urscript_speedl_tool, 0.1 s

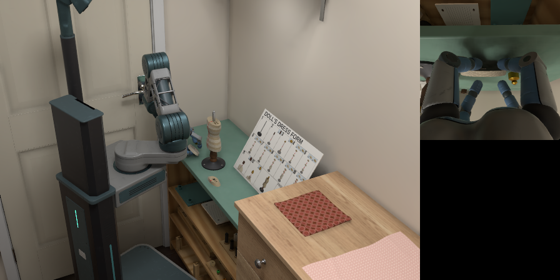R -77 1272 2119, 51 83 24, 22 -40 89, 51, tips 0 -33 155, 32 0 155, 0 37 157, -36 0 156. Base. Camera 1300, 0 50 86, 100 0 0

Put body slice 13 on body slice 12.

speedl(in_tool([0.000, 0.000, 0.000, 0.00, 0.00, 0.00]), a=5)
rq_move(100)
set_thumb([0.000, -0.044, -0.001])
set_index([0.042, 0.000, 0.006])
set_middle([0.000, 0.000, 0.000])
set_ring([0.000, 0.000, 0.000])
set_base([0.000, 0.000, 0.00])
